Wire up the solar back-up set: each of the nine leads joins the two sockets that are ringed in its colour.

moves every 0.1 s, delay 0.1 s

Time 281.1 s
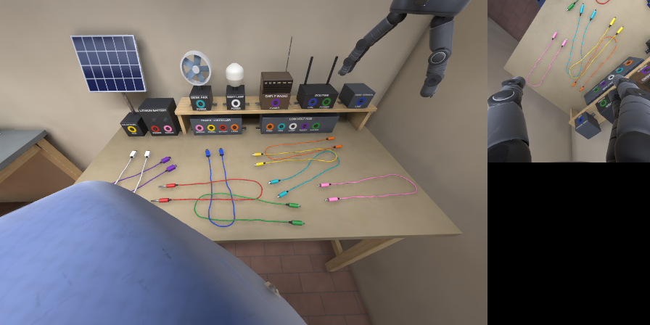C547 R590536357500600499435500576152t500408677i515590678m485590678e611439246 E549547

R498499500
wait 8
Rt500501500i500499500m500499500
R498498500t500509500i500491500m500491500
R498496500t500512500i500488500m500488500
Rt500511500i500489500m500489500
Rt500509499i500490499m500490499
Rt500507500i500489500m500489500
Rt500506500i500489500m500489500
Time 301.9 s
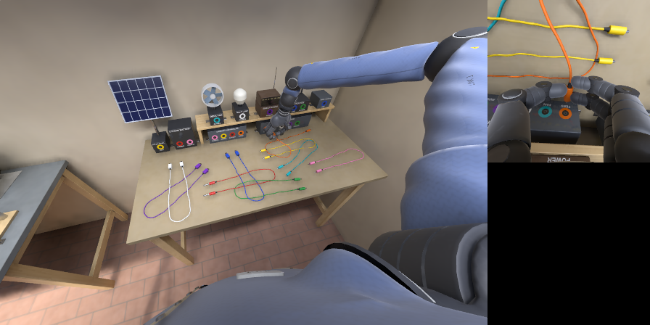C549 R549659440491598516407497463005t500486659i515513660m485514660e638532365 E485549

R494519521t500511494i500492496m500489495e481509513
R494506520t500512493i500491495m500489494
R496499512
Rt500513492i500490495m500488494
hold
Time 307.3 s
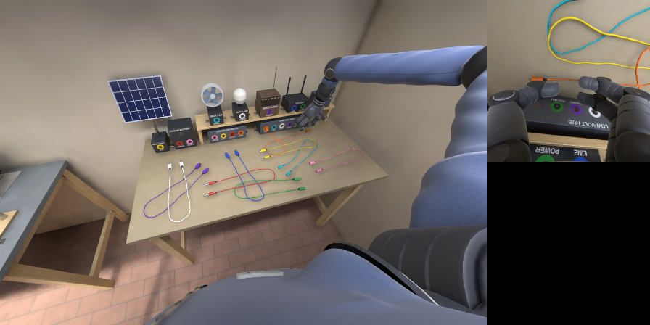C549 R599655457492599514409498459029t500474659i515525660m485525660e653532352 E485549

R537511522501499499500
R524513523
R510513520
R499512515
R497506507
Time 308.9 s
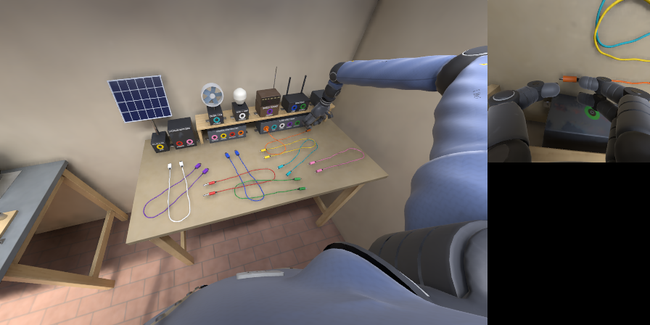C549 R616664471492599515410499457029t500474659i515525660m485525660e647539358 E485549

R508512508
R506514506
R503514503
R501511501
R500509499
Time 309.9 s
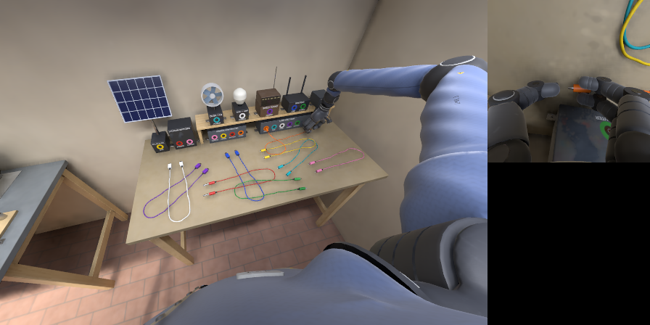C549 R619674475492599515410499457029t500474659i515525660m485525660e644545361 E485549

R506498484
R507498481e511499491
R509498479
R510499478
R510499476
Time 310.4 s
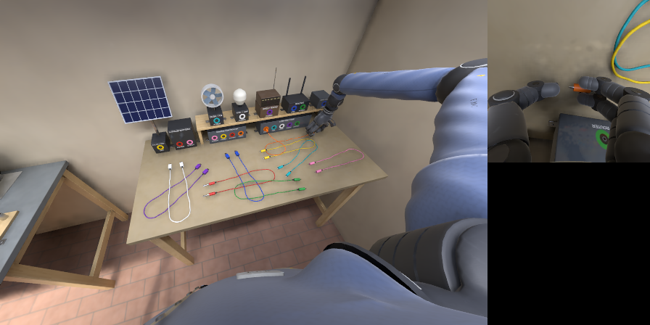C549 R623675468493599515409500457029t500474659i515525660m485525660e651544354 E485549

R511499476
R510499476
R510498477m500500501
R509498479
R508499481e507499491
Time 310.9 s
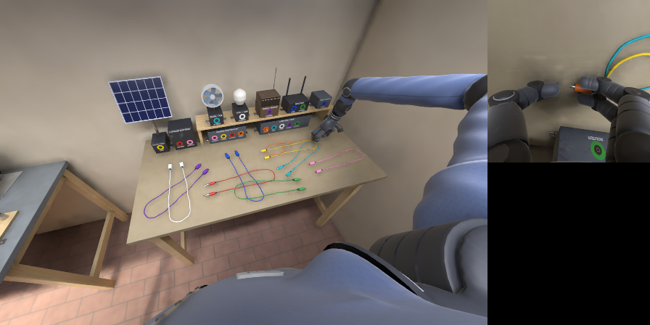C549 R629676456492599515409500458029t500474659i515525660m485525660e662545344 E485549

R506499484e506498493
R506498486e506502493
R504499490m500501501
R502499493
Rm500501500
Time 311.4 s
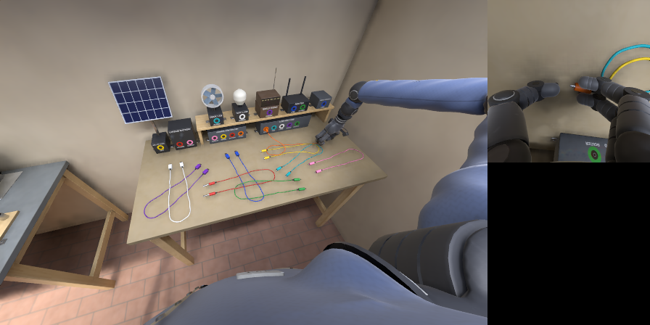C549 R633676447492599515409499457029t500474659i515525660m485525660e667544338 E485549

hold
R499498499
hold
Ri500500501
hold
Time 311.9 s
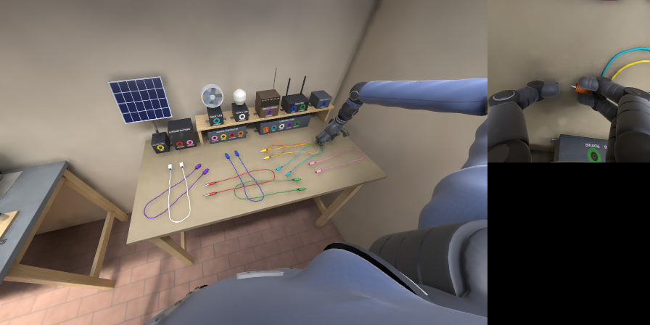C549 R633676446492599515410499457029t500474659i515525660m485525660e668544337 E485549

hold
R500498498
hold
hold
hold
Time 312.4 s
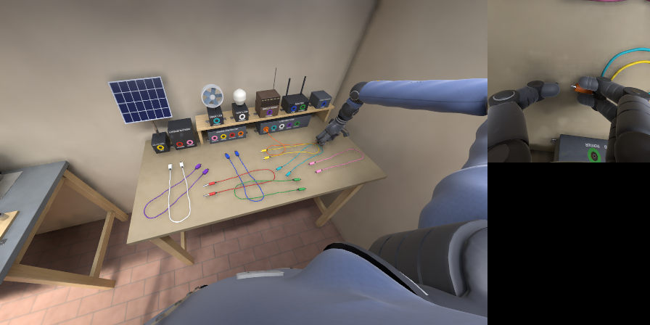C549 R633676446492599515410499457029t500474659i515525660m485525660e668544337 E485549

R497487498i500501500m500500499
R492477497500499500500
R479474495500498500500
R465477493500496500500
R453481491499490500500i500499500m500500501e491491510
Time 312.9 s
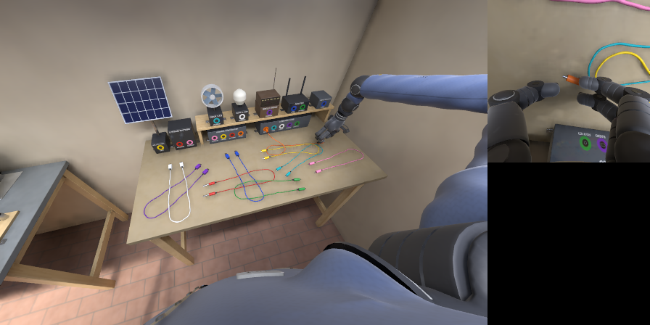C549 R627667445492599515410499456029t500474659i515526660m485525659e669543336 E485549

R445485488499483500500e487492515
R442486488499477501500e486494516
R441487488499473501500e483492519
R441488487499470501500e480491521
R439487487499468502500e477489523
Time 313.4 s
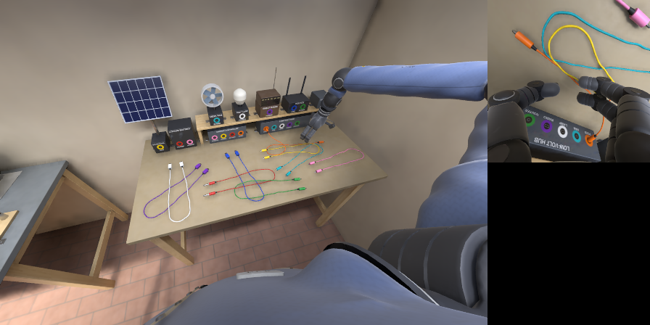C549 R597660439487599510434499425029t500474659i515525660m485525660e663537342 E485549

R439488487498467502500e474489525
R440487488498467501500e469488528
R440489488499468501500e465488529
R439491487499469501500
R442498486498473501500
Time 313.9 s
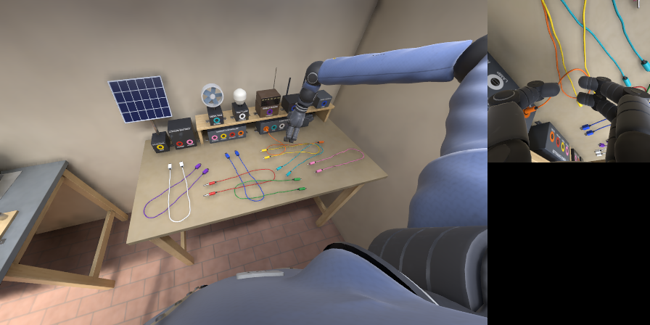C549 R565654432483598498490496401029t500474659i515525660m485525660e648529356 E485549

R446506487498477501500
R456516489499482501500e465503524
R467522491500487500500
R478522495500493500500
R485518498500497501500
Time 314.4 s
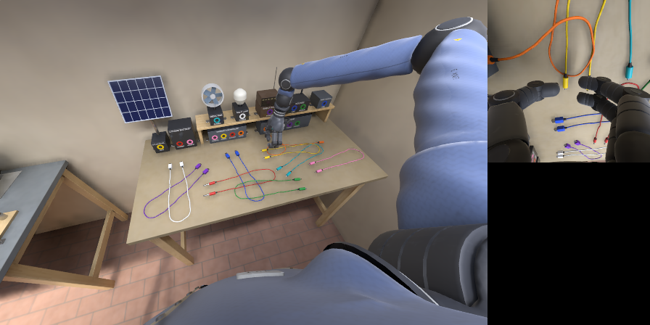C549 R541662426485598489526493404029t500474659i515525660m485525660e630528369 E485549

R492509499
hold
hold
R500498499
R500499499t500504500i500495500m500495500
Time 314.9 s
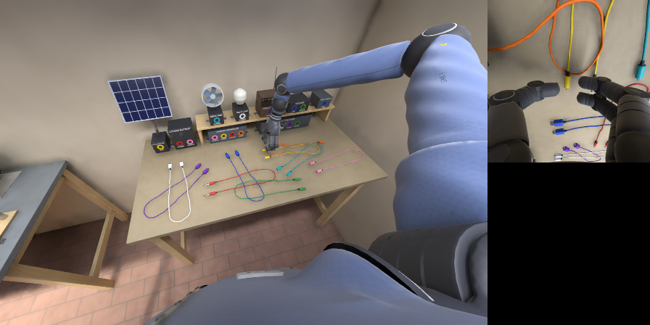C549 R538666427484598489527494404029t500474659i515525660m485525660e626531372 E485549

R500504500500498500500t500505500
R500510500500497500500m500495500
R499513499501498500500t500501499i500498499m500498499
R499514499501499500500t500506496i500494497m500494497
R500512499t500500499i500498499m500498499
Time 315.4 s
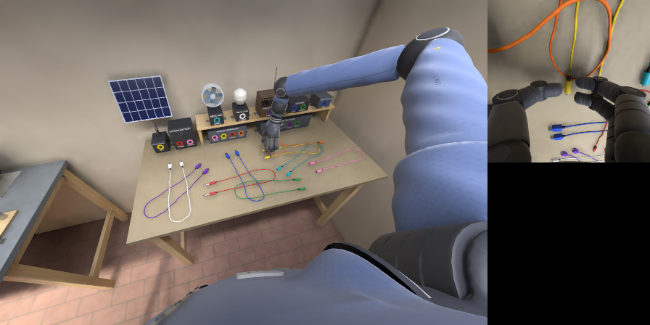C549 R538671427484598489530494405019t500478658i515520660m485520660e625533372 E485549

R500510499t500505498i500494498m500494498
R499506498t500498502i500502501m500502501
R499503499
R500501499i500504502
R500499499t500499501m500502501
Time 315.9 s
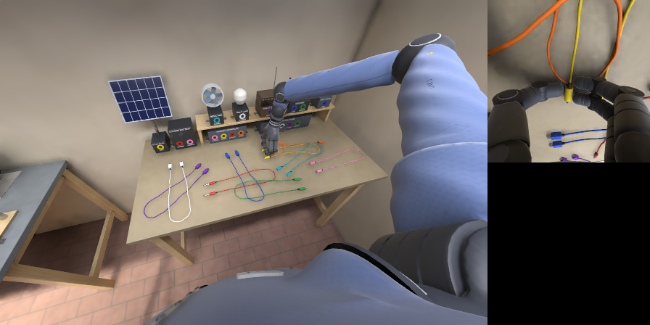C549 R538675427484598489530494405016t500480658i515518659m485518659e624536373 E485549

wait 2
Ri500502501
hold
Rt500506500i500496501m500495500
Rt500505500
Rt500505500
Rt500499500i500500501m500500501
Rt500505497i500495498m500495498
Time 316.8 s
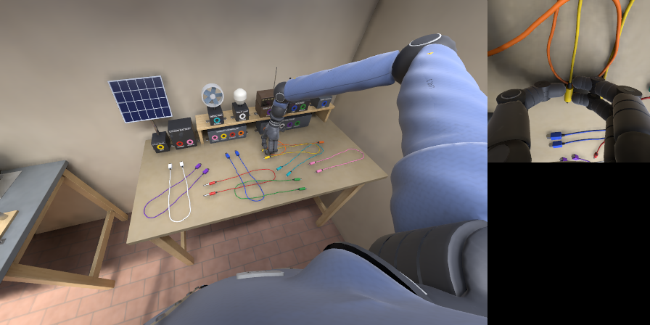C549 R539675427484598489530494405009t500484659i515515660m485515660e624536373 E485549

Rt500503498i500497499m500497499
Rm500497498
Rt500503499m500497499
Ri500497499
Rt500504498m500496498
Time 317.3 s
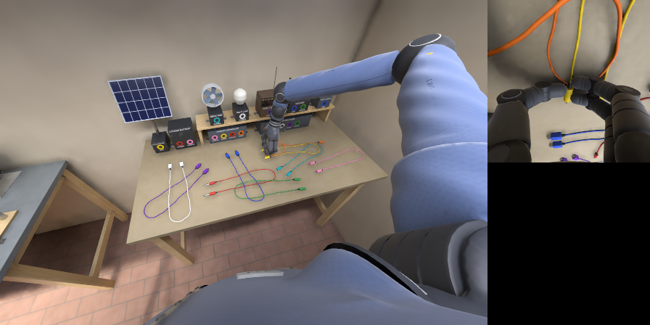C549 R538675427484598489530494405006t500485658i515513659m485514660e625537373 E485549

Rt500505498m500495498
Ri500496499
Rt500506497i500496498
Ri500495498m500494497
Rt500507496m500493497
Ri500495498
hold
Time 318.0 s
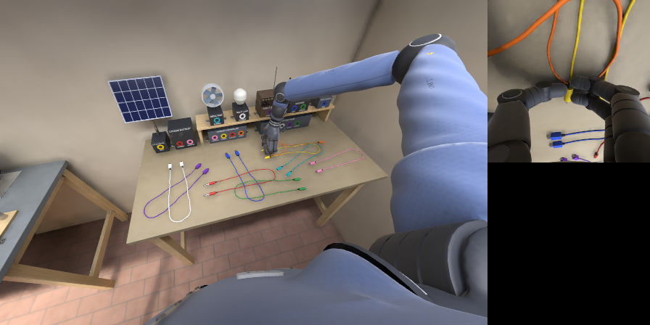C549 R538675427484598489530494405005t500486658i515512659m485514660e625537373 E485549

R499495498t500508495i500494497m500492496
R497489497t500509495m500491496
R495479495i500493497e499489499
R493471493500501500500t500510495
R488466493500506500500t500511494i500493496m500490495
R482466493500514500500
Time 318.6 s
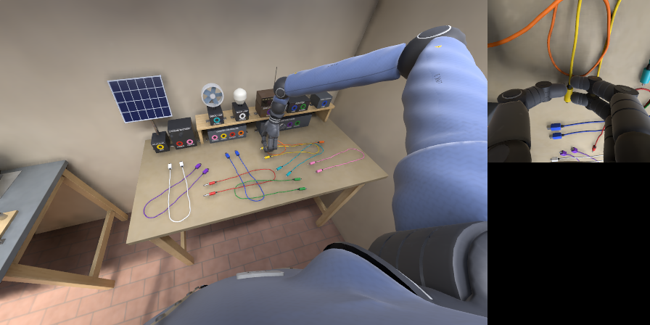C549 R537668425484598489530494405005t500486658i515511659m485514660e626532372 E485549

R473472494500522499500t500512493i500492496m500489495
R462478494500530500500i500491495m500488494e491499505
R455486493500535500500t500513492
R454492492500537500500i500490495m500487494
R456498491501537500500t500514491m500487493
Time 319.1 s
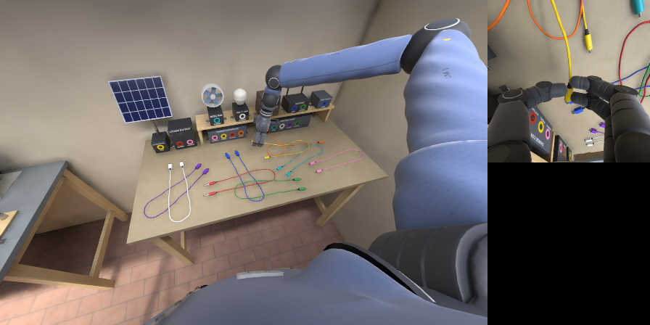C549 R520655423482598498484495401004t500486659i515511659m485514661e623530373 E485549

R457500490501537500500m500486493e475509513
R456501489501538500500t500515490i500489494e468507515
R455502491501537500500e460510517
R455504493501534500500t500516490m500485492e455510517
R457508498500530500500e453512516
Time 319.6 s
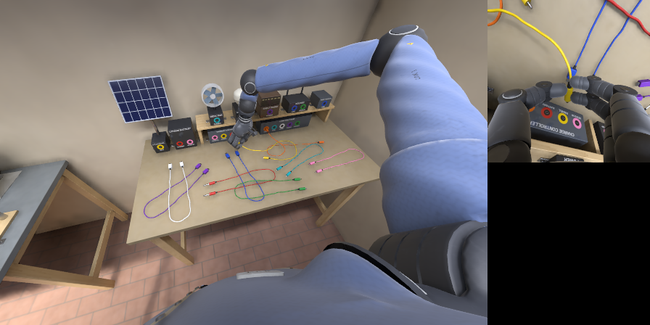C549 R497655419486598511424497435004t500486659i515510659m485514661e607534381 E485549

R465514504500523500500t500517489i500488493m500484491e457515513
R474518514501515500500e468516509
R485521524e477516506
R491516528t500518488i500487493m500483491
R493508525
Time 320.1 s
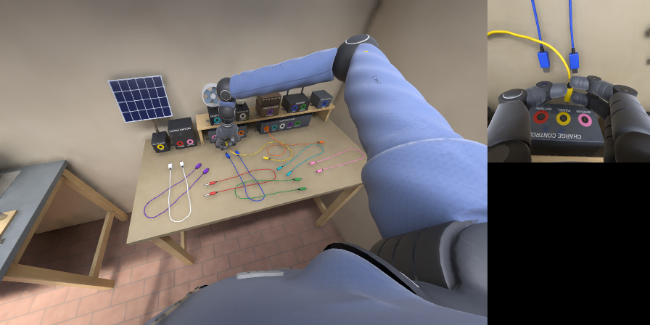C549 R481664425492598516406497467004t500486659i515510659m485514661e586540387 E485549

R494502517t500519487i500486492m500482490
R497498507
hold
R500498499
hold
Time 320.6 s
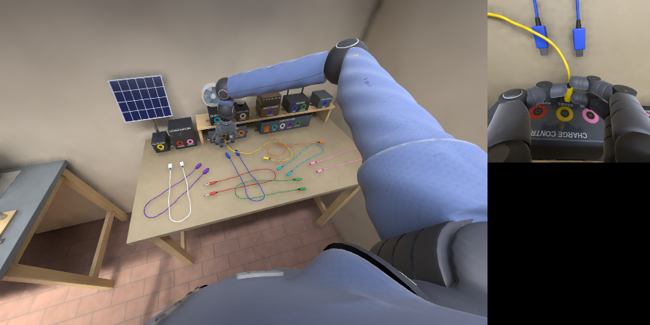C549 R478666433491598516406497467003t500486659i515510659m485514661e582542388 E485549

hold
hold
hold
R500499499
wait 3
R497495503499503500500
R495493508498505500500
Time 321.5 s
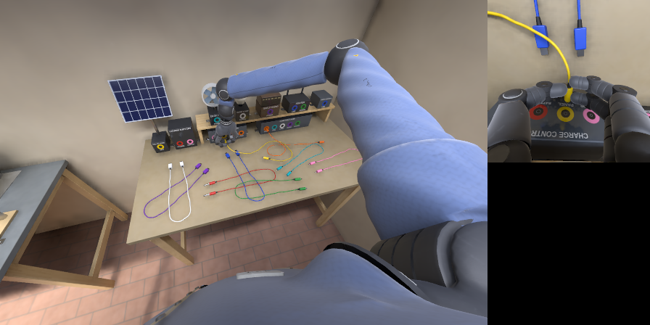C549 R479667433491598516406497466003t500486659i515510659m485514661e582542388 E485549

R495495511
R495498510499501500500
R497498508
R498498506
R498498505
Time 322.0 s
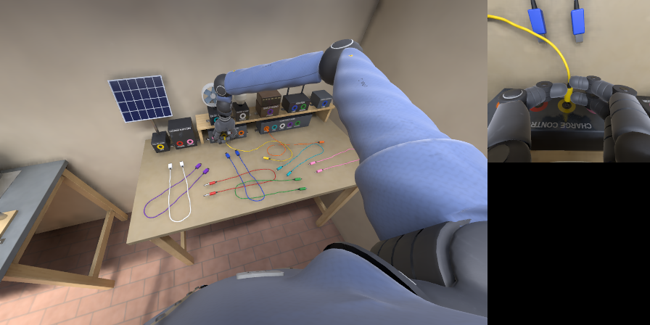C549 R477665438492599514404496471003t500486659i515510659m485514661e578542389 E485549

R498498505
R497498506
R497499507t500522484i500484490m500479488
R497499508t500524482i500482489m500478487
R497499508t500526480i500481488m500476485e492500501
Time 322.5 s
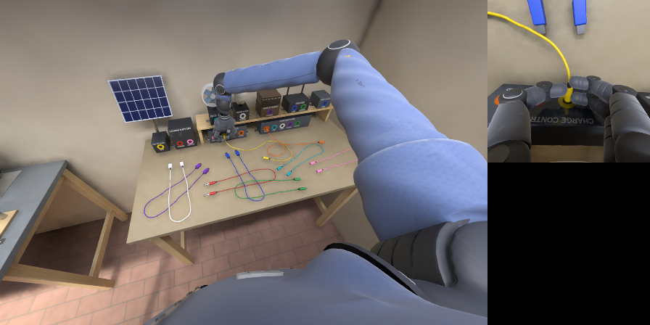C549 R476665442492599514404496471003t500486659i515510659m485514661e576543389 E485549

Ri500480487
hold
Rm500475485
hold
Ri500481487m500476485
R498498504t500518487i500488492m500483490
R498498503t500502495i500503498m500499496
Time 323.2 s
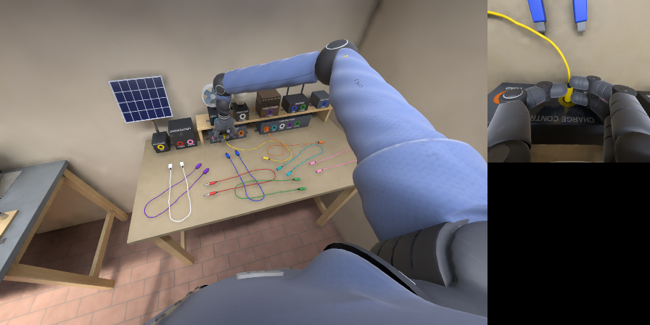C549 R476666443492599514404496471003t500486659i515510659m485514661e575543390 E485549

R499498501t500489501i500514501m500509499
R499498500t500486501i500516501m500512499
R500498497t500486501i500514502m500512501
Rt500494500i500506501m500506501
Rt500499499i500501500m500501500
